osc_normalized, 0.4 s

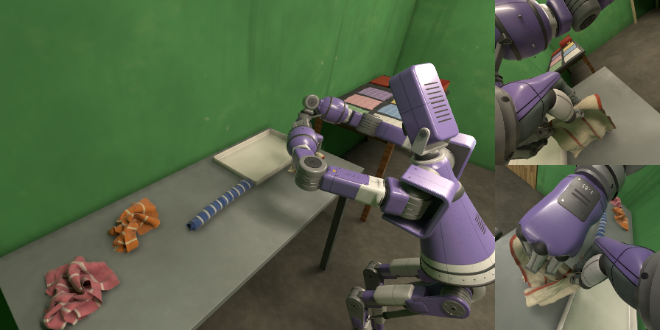R 616 -42 993, 0 -17 -99, 0 99 -17, 0, tips 15 36 125, 22 49 125, 4 50 126, -13 47 122. L 531 -51 993, 0 -16 -99, 0 99 -16, 0, tips 15 -37 125, 22 -50 126, 5 -50 126, -13 -47 121. Base. Camera 20 1061 1702, 53 -64 -56, -75 -66 5

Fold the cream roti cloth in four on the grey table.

[-0.001, 0.216, 0.099, 0.208, 0.002, 0.001, 1.00, 0.000, 0.000, 0.000, 0.000, 0.000, 0.000, 0.000, 0.000, 0.000, 0.000, 0.000, 0.000, 0.007, 0.213, 0.096, 0.208, -0.001, 0.002, 1.00, 0.000, 0.000, 0.000, 0.000, 0.000, 0.000, 0.000, 0.000, 0.000, 0.000, 0.000, 0.000, 0.000, 0.000, 0.000]
